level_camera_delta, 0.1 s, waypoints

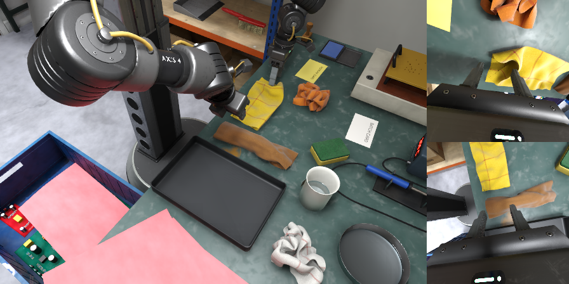R 53 597 570, 26 88 39, 82 0 -57, 51. L 220 699 830, -8 99 -15, -46 -17 -87, 60. Base. Camera 741, 0 79 61, 100 0 0

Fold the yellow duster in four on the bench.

R500500501 L500496499507500497500 B500500500
